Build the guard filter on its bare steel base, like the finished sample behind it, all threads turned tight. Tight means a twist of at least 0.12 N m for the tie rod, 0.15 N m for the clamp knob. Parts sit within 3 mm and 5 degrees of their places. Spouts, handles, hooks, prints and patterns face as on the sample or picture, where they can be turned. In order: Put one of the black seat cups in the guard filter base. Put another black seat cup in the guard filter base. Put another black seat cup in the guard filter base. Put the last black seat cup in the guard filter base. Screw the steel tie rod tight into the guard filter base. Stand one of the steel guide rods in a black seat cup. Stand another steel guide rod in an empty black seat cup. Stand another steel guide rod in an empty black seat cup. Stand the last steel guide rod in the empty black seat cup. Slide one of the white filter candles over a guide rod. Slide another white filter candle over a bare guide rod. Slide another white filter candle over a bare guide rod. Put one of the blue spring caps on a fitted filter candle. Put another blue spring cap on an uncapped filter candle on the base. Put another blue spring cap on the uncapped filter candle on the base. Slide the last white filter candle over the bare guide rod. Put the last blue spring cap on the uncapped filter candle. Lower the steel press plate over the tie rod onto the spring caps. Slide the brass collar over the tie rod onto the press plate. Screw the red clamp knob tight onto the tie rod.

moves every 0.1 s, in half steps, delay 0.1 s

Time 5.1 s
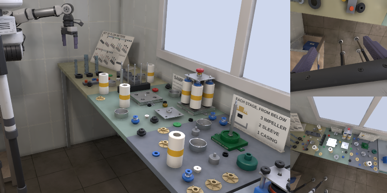C522 R381587672499600500576501436110e294547659

hold
B501499499
B502495497
B504490494
B506484490
B509479486
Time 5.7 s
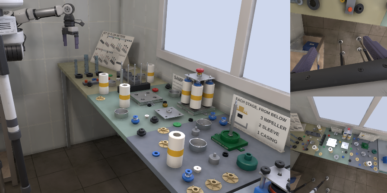C522 R385587670499600500576501435110e299547658

B511474483
B513470481
B514466479
B515463476
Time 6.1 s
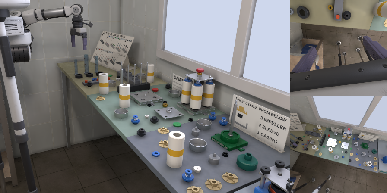C522 R403587662499600500573501431110e318547653

B517460474
B518457472
B519455472
B518453471
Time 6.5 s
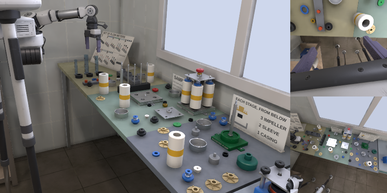C522 R429587648499600500567501426110e344547645

B519453470
B519453469
B519453470
B518454471
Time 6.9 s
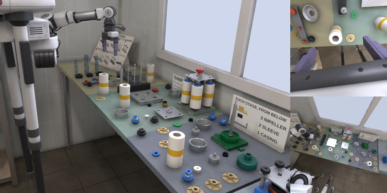C522 R457587629499600500561501421110e373547634

B518456472
B517459473
B516462476
B514465478
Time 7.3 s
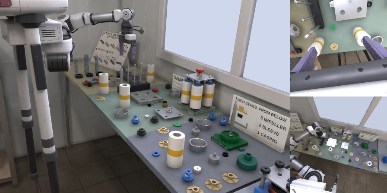C522 R482587610499600500554501416110e397547622

B513469480
B511473483
B509478486
B507483489
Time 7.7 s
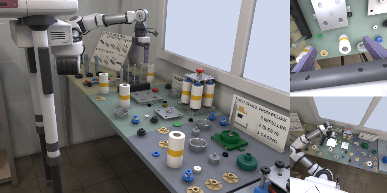C522 R498587596499600500550501413110e413547613

B505489492
B503494496
hold
hold
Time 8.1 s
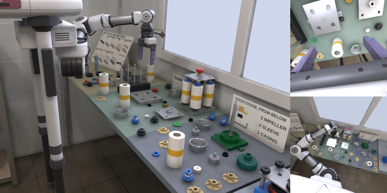C522 R503587590499600500548501412110e417547610

hold
hold
hold
E509499
E532498
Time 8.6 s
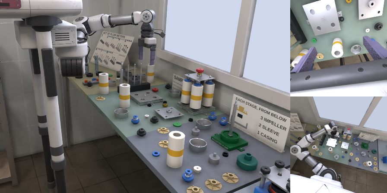C522 R503587591499600500548501412110e417547610

E566496
E597494
E614493
E610493
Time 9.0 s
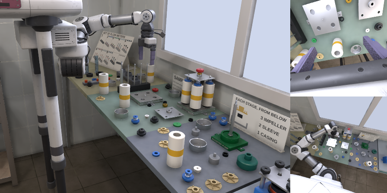C522 R503587591499600500548501412110e417547610

E585495
hold
hold
hold
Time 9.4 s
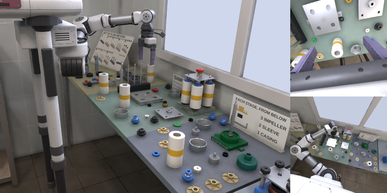C522 R503587591499600500548501412110e417547610

hold
hold
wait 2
R502490497500494500500
R502480492498488499500
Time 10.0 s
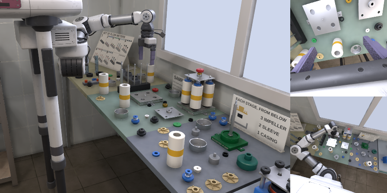C522 R503587590499600500549501413110e417546610

R502480488498480499500
R503490483498472499460
R504498480500466500460
R505500478500462500460
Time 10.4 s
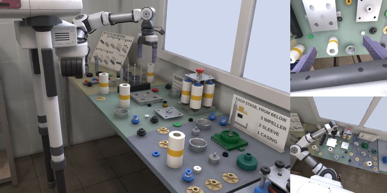C522 R504584587500600500564500423109e418543609

R505504478500460500500
R505506478500460500460
R505510478499460502461e512504502
R506510476500460500500e515512506
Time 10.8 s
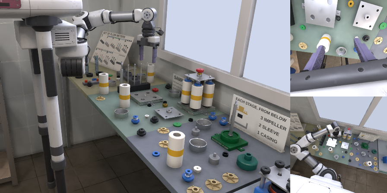C522 R505585583500600500583500444070e419540608

R506512476498460499500
R505512478500460500500
R504514477500460500500e511510504
R505514478500460500500e516520509
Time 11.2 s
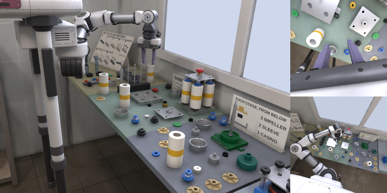C522 R506588578500600500595500469041e422541608

R505516478498460499500e511510504
R505516478500460500500e511492497
R505516475500460500500e516510504
R506516476500460500500e519518506
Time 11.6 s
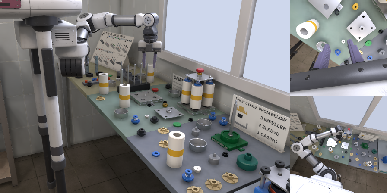C522 R507591574500600500600500497041e424542609

R505518478497460501500
R505518478498460499500
R505516478500460500500e513494498
R506518476500460500500e520514504
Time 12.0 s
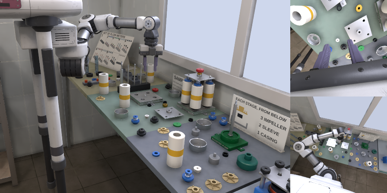C522 R508594569500600500597500525041e427543609

R506520476499460502500e519516506
R505522478500460500500e516504500
R505520478500458500500
R505520475500460500500e518506501
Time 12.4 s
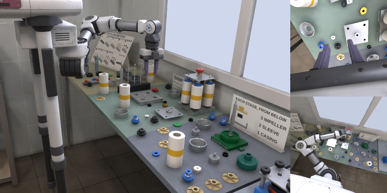C522 R509599565500600500586500551041e431544609

R506520476500460500500e521522507
R505522478500460500500e520518504
R505522478500460500500
R505522478500460500500
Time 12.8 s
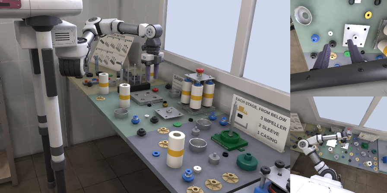C522 R510603560500600500569500573041e435546609

R505522478498460499500
R505524478498460499500e522510498
R506524476500460500500e524526506
R506526476500460500500e526522503
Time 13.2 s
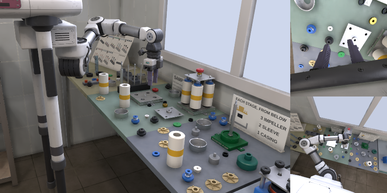C522 R511608555500600500546500589041e439547609

R506526476500460500500
R504526477500460500500
R504526477500460500500
R505526478500460500500
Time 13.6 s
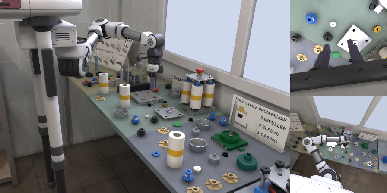C522 R512613551500600500519499598041e443547608

R507528479500460500500
R506530476498460499500
R506532476498460499500
R504532477499460502500
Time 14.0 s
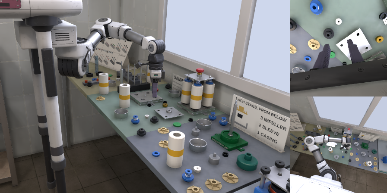C522 R514619546500600500491500600041e448546606

R505532478500460500500
R505534478500460500500
R505538478500460500500
R506540476500460500500
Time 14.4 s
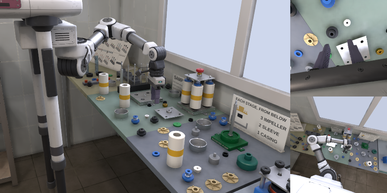C522 R515626542500600500464500593041e454546604

R504540480500464500500
R503536483498472499500
R500522491500484500500
R502508497500494500500
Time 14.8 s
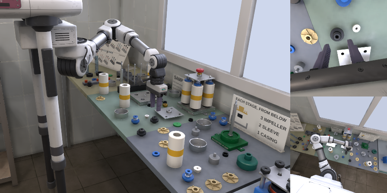C522 R515633538500600500446500584041e458548603

hold
R500500500
hold
R500506500500498500500
R501516498500496500500
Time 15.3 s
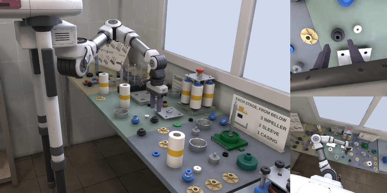C522 R516633538500600500445500584041e459548603

R501520498
hold
hold
hold
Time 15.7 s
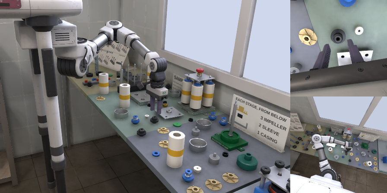C522 R516636538500600500444500583041e460549603

R495522497
R492544493
R492548493
R497536498
R500518500
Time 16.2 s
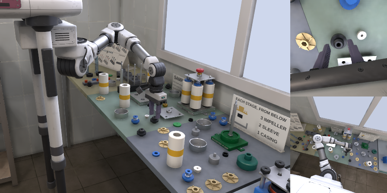C522 R515643537500600500444500583041e462553603

hold
hold
R500500500500500500481
hold
hold
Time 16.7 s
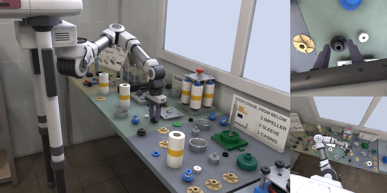C522 R515644537500600500444500583041e462554603

hold
hold
hold
R500486500
R500472500
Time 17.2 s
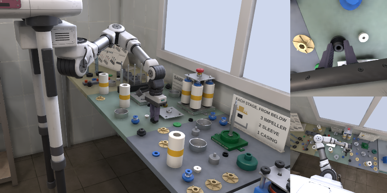C522 R515644537500600500444500583025e462553603

R500456500
R500448500
R500438500
R500434504500498500500e476494510
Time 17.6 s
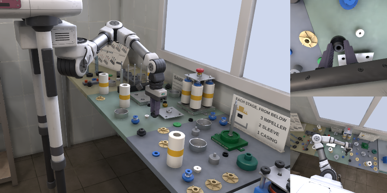C522 R515634537500600500444500583025e459548603

R498434529500488500500e462512520
R495442559500476500500e440508526
R494456581499468502500e427494524
R494470590500464500500e423486519
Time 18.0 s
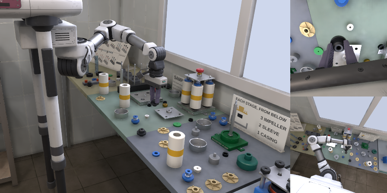C522 R514622547500600500434500575025e448548607

R492482594500462500500
R493488595500462500500
R493492595500464500500
R493496595502464501500
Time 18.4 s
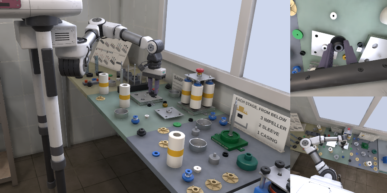C522 R512619565500600499417500555025e435547610

R492498594502462501500
R492500594500462500500
R493502595500464500500
R493504595500464500500
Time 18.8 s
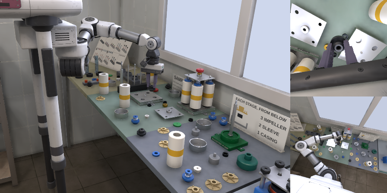C522 R511619584500600499405500532025e425547610

R493506595502462501500
R492510594501462498500
R492512594501464498500
R492514594500464500500
